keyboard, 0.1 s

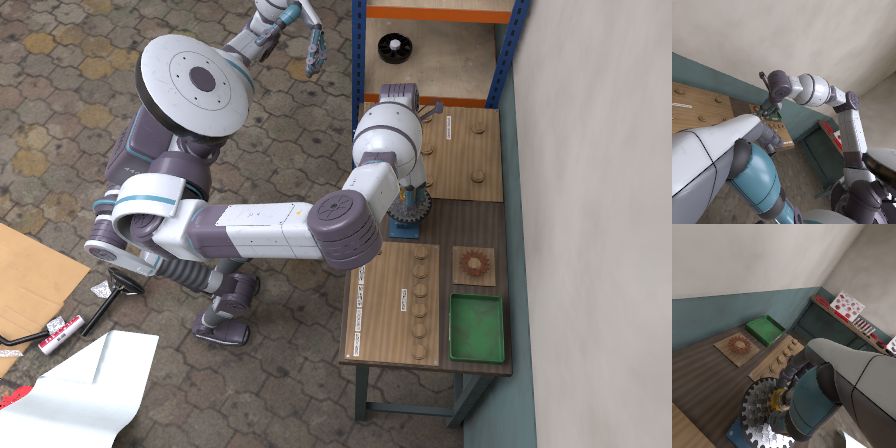R 158 1389 844, 1 100 0, 11 0 -99, 37, tips 23 28 153, 34 83 155, 9 87 154. L -150 1190 1128, -52 32 -80, -86 -20 48, 119, tips 21 14 152, 30 -130 154, 6 -130 154. Base. Camera 2341, -2 88 48, 100 2 0

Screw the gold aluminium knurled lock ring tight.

R> x15 thumb 0 -2 0
